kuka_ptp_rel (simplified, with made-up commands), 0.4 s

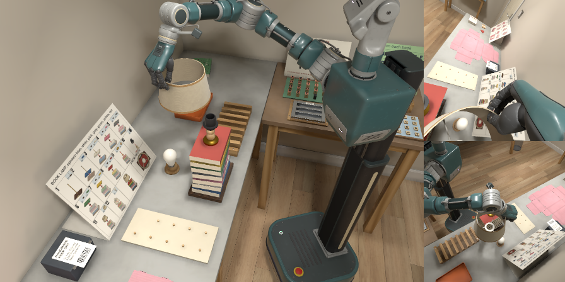R joints 121 47 -106 74 116 -71 -14, 624 -210 426, -6 -4 -100, 76 65 -7, 0, tips 15 39 124, 23 51 125, 5 51 124, -10 42 56, -22 41 51. Torso joints 714. Base. Camera 690 729 1054, -16 -70 -69, -97 24 -1

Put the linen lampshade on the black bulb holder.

PTP_REL {A1 3.96, A2 -5.49, A3 1.99, A4 5.06, A5 1.07, A6 -1.71, A7 8.56}
GRIP(0.2)
